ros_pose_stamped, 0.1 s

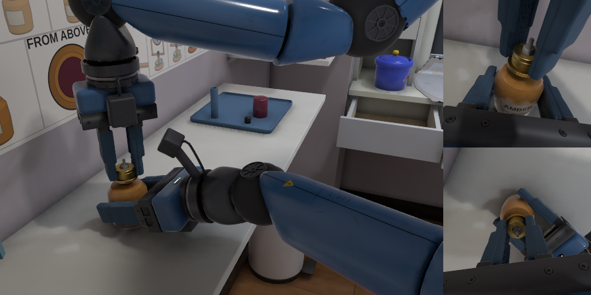R 537 124 90, 0 0 -100, -56 -83 0, 26. L 547 126 32, 95 11 -29, 12 -99 0, 59. Base. Camera 173 467 358, 46 -77 -45, -86 -51 -1
right_pose: {position: {x: 0.5367, y: 0.1237, z: 0.0903}, orientation: {x: -0.957, y: 0.291, z: 0.000, w: 0.002}}
right_gripper: {position: 0.0257}
left_pose: {position: {x: 0.5467, y: 0.1257, z: 0.0321}, orientation: {x: -0.803, y: -0.047, z: -0.594, w: 0.036}}
left_gripper: {position: 0.0593}
base: {forward: 0.0000, left: 0.0000, turn_left: 0.000}

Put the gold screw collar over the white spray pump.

right_pose: {position: {x: 0.5366, y: 0.1227, z: 0.0880}, orientation: {x: -0.853, y: 0.521, z: 0.000, w: 0.002}}
right_gripper: {position: 0.0004}
left_pose: {position: {x: 0.5469, y: 0.1258, z: 0.0320}, orientation: {x: -0.802, y: -0.048, z: -0.594, w: 0.036}}
left_gripper: {position: 0.0494}
base: {forward: 0.0001, left: 0.0000, turn_left: 0.000}
